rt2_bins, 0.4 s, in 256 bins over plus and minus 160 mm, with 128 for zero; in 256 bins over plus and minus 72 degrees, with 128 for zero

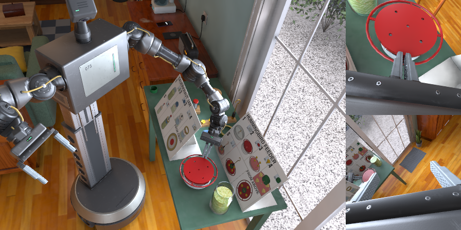R 420 -439 591, 78 17 -60, 15 -98 -9, 110. L 616 216 78, 16 -75 -64, -98 -20 0, 5. Camera 941 -637 1324, -37 57 -73, 80 59 6

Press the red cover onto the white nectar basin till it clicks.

0 128 128 128 128 128 128 0 128 128 114 127 128 128 255
